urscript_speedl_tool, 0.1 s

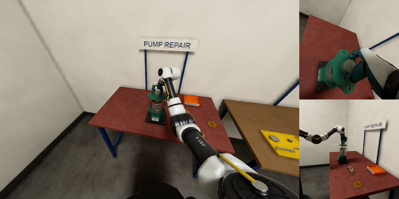R 61 452 642, 0 100 0, -71 1 70, 41, tips 14 18 124, 23 73 125, 6 74 125, -10 43 56, -22 41 51. Base. Camera 733, 0 62 78, 100 0 0

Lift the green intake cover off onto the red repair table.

speedl(in_tool([0.011, -0.115, -0.042, 0.00, 0.00, 0.00]), a=5)
rq_move(185)
set_thumb([0.000, 0.000, 0.000])
set_index([0.000, 0.000, 0.000])
set_middle([0.000, 0.000, 0.000])
set_ring([0.000, 0.000, 0.000])
set_little([0.000, 0.000, 0.000])
set_base([0.000, 0.000, 0.00])
